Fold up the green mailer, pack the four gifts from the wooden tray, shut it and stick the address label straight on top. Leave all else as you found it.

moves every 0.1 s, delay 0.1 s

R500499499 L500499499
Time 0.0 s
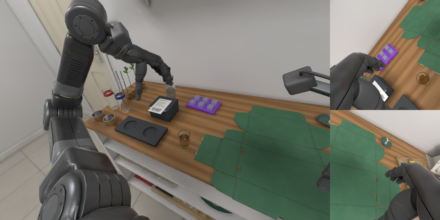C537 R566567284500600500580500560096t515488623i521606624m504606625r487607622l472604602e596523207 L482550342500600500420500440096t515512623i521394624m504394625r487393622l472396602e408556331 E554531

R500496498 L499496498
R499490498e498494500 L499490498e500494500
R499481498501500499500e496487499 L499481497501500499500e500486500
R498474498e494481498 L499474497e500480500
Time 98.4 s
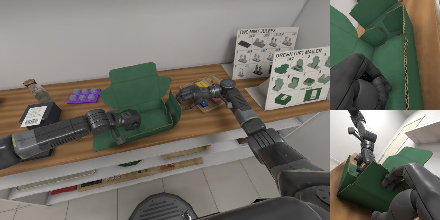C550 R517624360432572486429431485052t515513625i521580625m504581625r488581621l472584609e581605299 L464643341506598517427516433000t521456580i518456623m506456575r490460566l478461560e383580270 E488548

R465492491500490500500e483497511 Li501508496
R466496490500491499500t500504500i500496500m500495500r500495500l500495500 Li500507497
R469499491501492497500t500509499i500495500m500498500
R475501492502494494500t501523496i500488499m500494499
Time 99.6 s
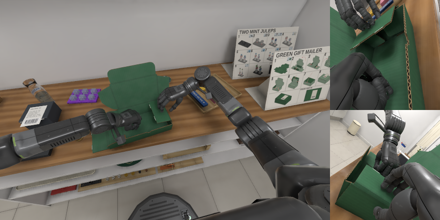C550 R501627355463592486414460467038t515521624i521574626m504574626r488574621l472576609e574601306 L464643341506598517427516433000t521456580i519461620m506456575r490460566l478461560e383580271 E488548

Ri500498500 Li499500500
Li499499500
Rt500503500i500497500m500498500r500498500l500498500
R500501501499500500500t500505500i500493500m500494500r500495500l500495500
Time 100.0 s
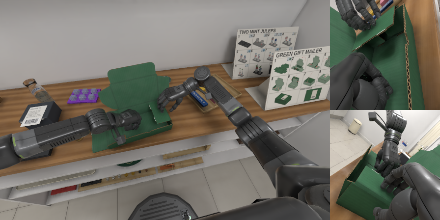C550 R501627355463592487414461467037t515521625i521572626m504574626r488574621l472575609e574601306 L464643341506598517427515433000t521456580i519461620m506456575r490460566l478461560e383580271 E488548

R501501501499500501500t500505500l500495500 Li499499501
R502502502499500502500t500504500m500494500r500495500l500495500
R502503502t500504499i500495499m500498499r500494500l500495500
R501505501t501516496i500489497m500495498
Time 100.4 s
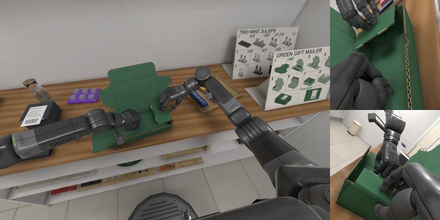C550 R501627355461591486415459467027t515527624i521567626m504569626r488568621l472569609e574601307 L464643341506598517427516433000t521456580i519461621m506456575r490460566l478461560e383580271 E488548

R499506500500500498500t502523493i499485496m500493498r500496500l500496500
R498507499501500496500t502517494i499488496r500497500l500496500 Li499498500
R496507499502500494500t501507498i499491498r500497500 Li499498501
R496507499503500492500t500498501i500494499m500498500r500497500l501497500 Li499497501
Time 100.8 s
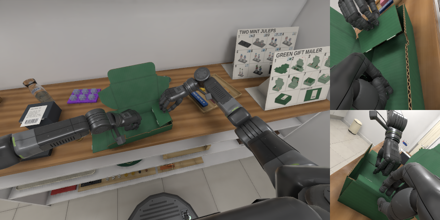C550 R501628355464592486414461467010t516539621i521563625m504565624r488562622l472564609e574601306 L464643340506598516427515433000t521456580i519461620m506456575r490460566l478461560e383580271 E488548

R496508499504500490500t500495502i500495499m500499500r500499500
R497509499503500492500
Rt500499500i500497499 Li499498501
Rt500502499i500498500m500501500r500499500
